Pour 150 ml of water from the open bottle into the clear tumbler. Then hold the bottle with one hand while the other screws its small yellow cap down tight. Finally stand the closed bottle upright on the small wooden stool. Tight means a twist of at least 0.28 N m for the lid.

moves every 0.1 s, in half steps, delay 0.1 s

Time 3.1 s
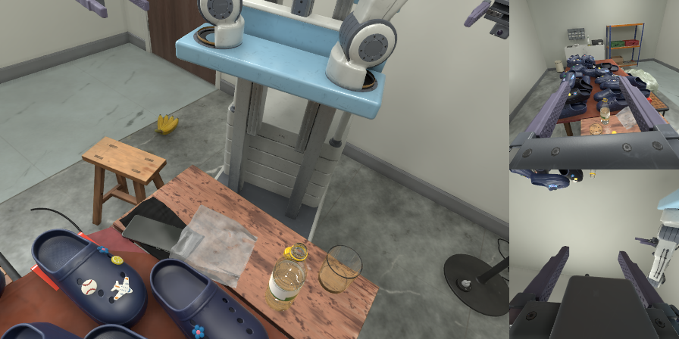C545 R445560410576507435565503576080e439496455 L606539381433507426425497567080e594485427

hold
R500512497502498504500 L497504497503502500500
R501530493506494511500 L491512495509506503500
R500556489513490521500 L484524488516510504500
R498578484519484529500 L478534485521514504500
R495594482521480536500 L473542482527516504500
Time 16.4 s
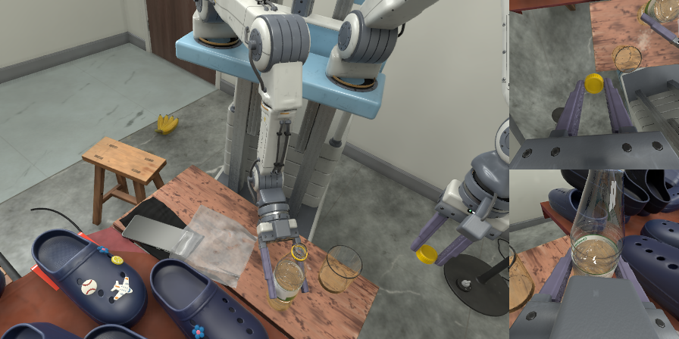C545 R537652314522537410403500477057e518557385 L588611317500600500419500559031e579501374

hold
R500478500
R499458501500500503500
R496444504498502514500
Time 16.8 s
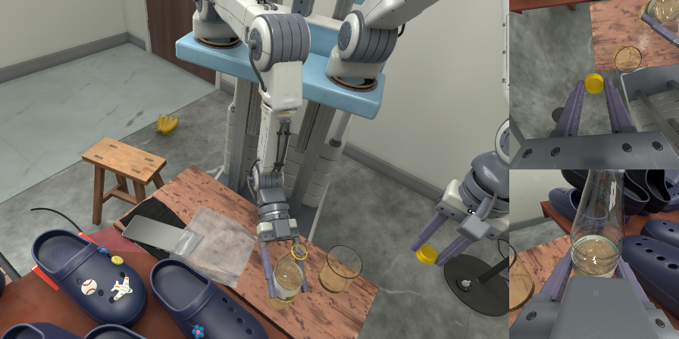C545 R537651314522538410403499476057e518555385 L588611317500600500419500559031e580501374

R493446507495504526500 L500498500
R490464513494506538500
R488478516491506544500
R486488517490506548500
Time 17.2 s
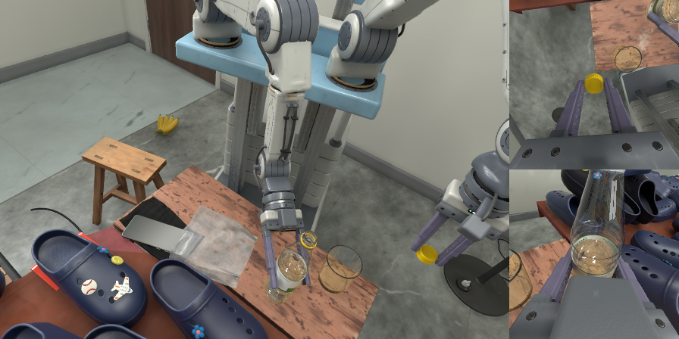C545 R536644315513538408404483479057e521548387 L588610317500600500419500559031e580501374

R486494517490506548500 L500500500
R486494517490506548500
R488494519490508548500
R488496519491508550500
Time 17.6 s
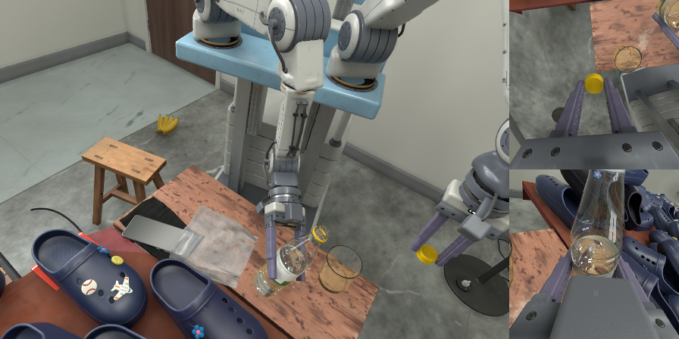C545 R534643318501535406411457483057e526549390 L588611317500600500419500559031e580501374

R489498517491508550500
R492502514491506550500
R495504511491504550500
R499510510491502550500
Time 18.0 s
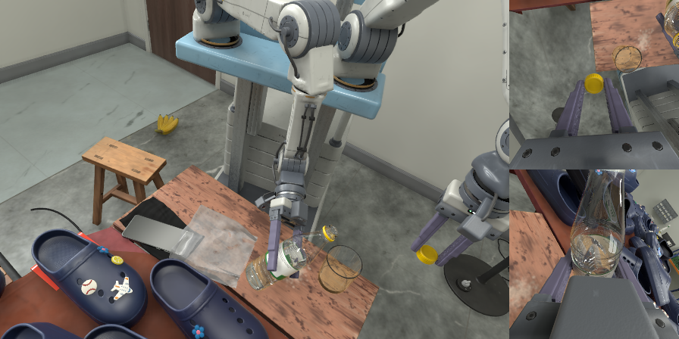C545 R532643321489529405426434489057e532553393 L588611317500600500419500559031e580501374

R502512507493502548500
R503516506494500544500
R503516503494500538500
R504512501495500531500
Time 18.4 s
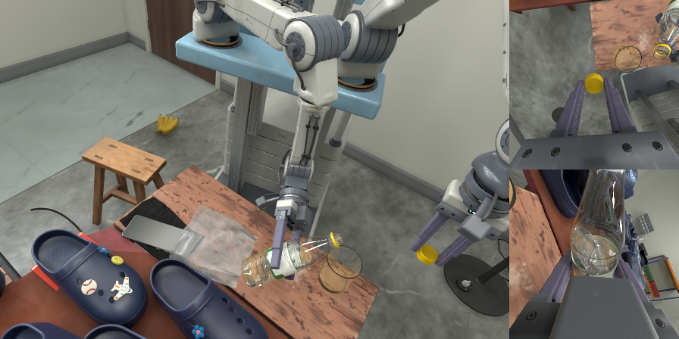C545 R532646321482521404444418492057e535560394 L588611317500600500419500559031e580501374

R503510500496500524500
hold
hold
hold
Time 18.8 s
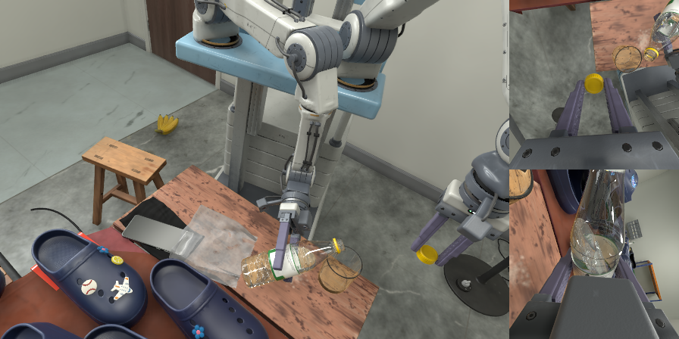C545 R533647321480518404453412493057e536564395 L588611317500600500419500559031e580501374

hold
R501502501499500510500
R501506501496500518500
R503510503495500531500
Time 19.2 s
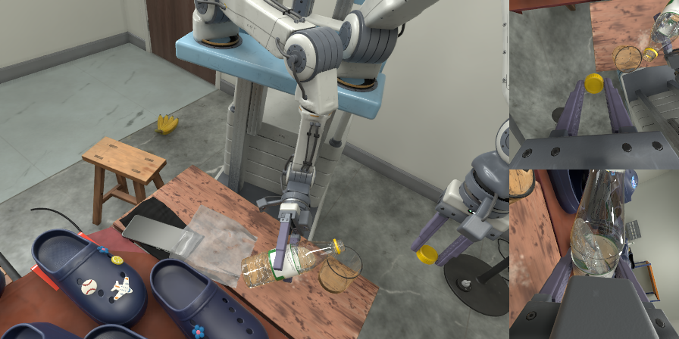C545 R533647321479517404456410494057e536565395 L588611317500600500419500559031e580501374

R501510501494500538500
R501504501494500544500
R499494499494500547500
R497484500495500543500
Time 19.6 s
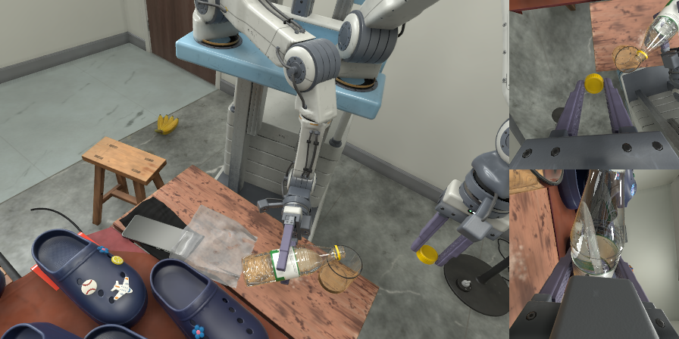C545 R533649322476509403477403497057e537571396 L588611317500600500419500559031e580501374

R499478499495500537500
R500478500495500528500
R500482500496500521500
R501486501498500514500
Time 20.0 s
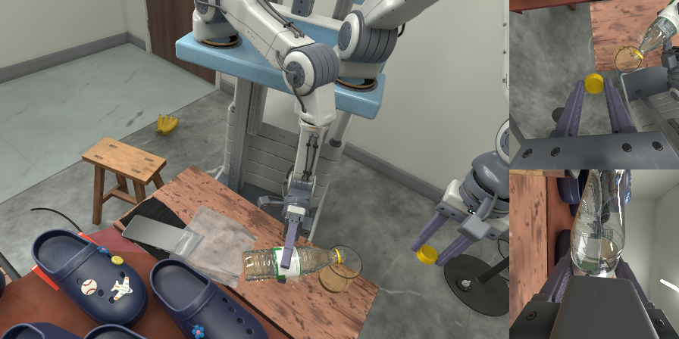C545 R533646321476502403494400499057e538573397 L588611317500600500419500559031e580501374

R500490500
R500492500499500504500
R500494500500500503500
R500494500500500503500
